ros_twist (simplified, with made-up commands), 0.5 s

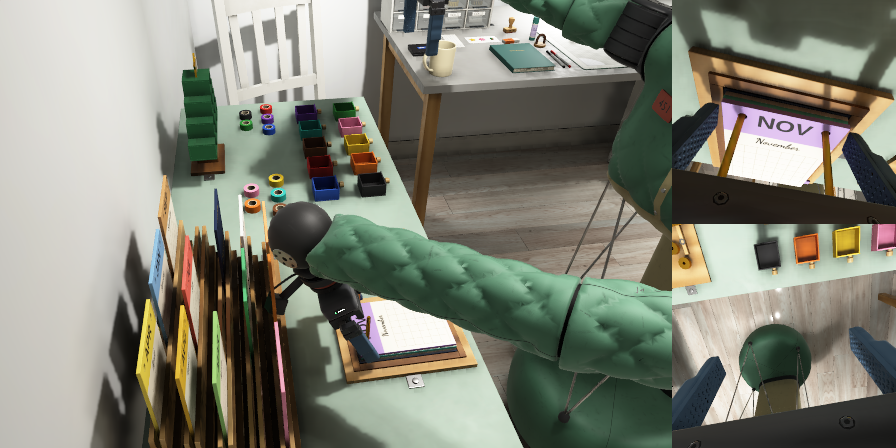R 608 -206 314, 0 0 -100, 0 -100 0, 110. L 824 200 28, -42 3 -91, -7 -100 0, 110. Camera 1006 752 684, -19 -76 -62, -97 24 1

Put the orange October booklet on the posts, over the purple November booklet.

right_twist: {linear: {x: 0.000, y: 0.000, z: 0.000}, angular: {x: 0.00, y: 0.00, z: 0.00}}
right_gripper: {position: 0.110}
left_twist: {linear: {x: -0.002, y: 0.001, z: 0.062}, angular: {x: -0.01, y: -0.19, z: 0.00}}
left_gripper: {position: 0.110}
